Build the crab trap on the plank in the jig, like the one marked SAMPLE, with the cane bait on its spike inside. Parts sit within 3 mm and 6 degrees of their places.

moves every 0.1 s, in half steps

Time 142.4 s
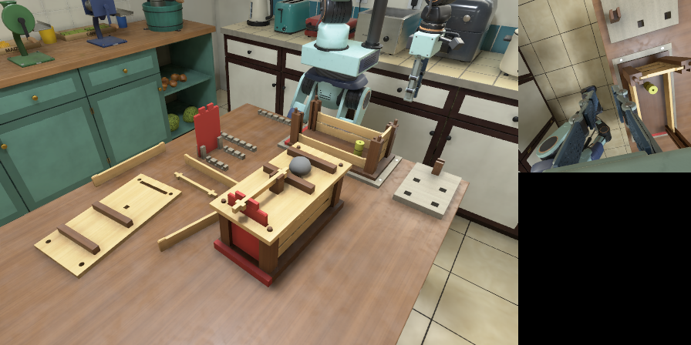C536 R618595492500600500437500422030e580482558

B501489500
B501486500
B501483500
B502481500
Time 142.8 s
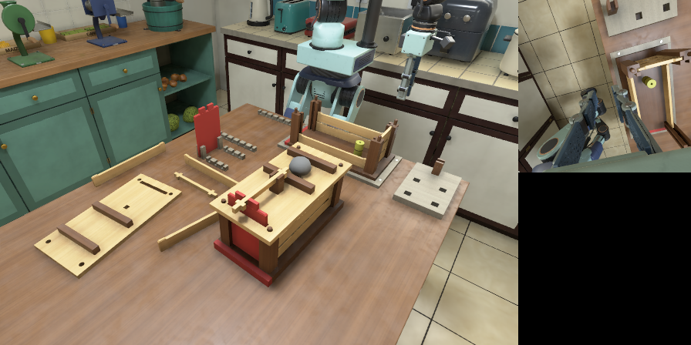C536 R613595495500600500437501422030e575482562

B502479500
B502476500
B502474500
B502473500
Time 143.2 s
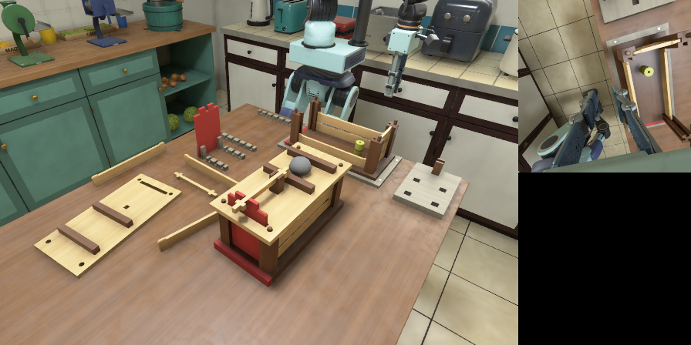C536 R604595501500600500437500422030e566482567

R500500500 B502471500
B503469500
B503467500
B503466500
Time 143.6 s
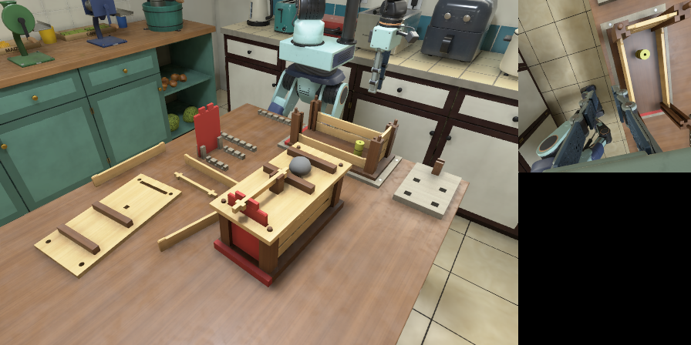C536 R593595508500600500437501422030e555482575

B503464500
B503463500
B503462500
B503462500
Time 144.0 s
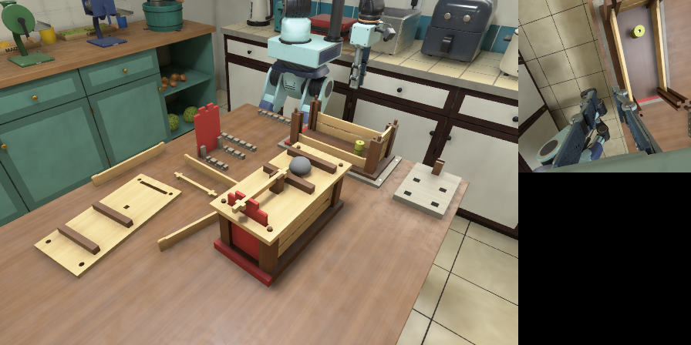C536 R580595517500600500437501422030e542482584

B504461500
B504460500
B503460500
B503461500
